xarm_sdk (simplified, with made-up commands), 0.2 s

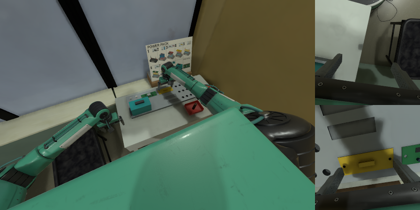R 681 -358 800, 0 0 -100, 5 100 0, 110. L 473 123 845, 0 0 -100, 0 100 0, 110. Base. Camera 120 -29 1495, 50 -23 -83, -41 -91 0
right.set_servo_cartesian([681.1, -358.3, 800.4, 179.8, 0.0, 177.1])
right.set_gripper_position(850)
left.set_servo_cartesian([472.7, 122.7, 845.3, 179.9, -0.1, -180.0])
left.set_gripper_position(850)
base.move(0.0, 0.0, 0.0)

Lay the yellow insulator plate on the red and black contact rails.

right.set_servo_cartesian([681.5, -358.8, 799.0, 179.8, 0.1, 177.0])
left.set_servo_cartesian([473.1, 122.8, 845.1, 180.0, -0.1, -180.0])
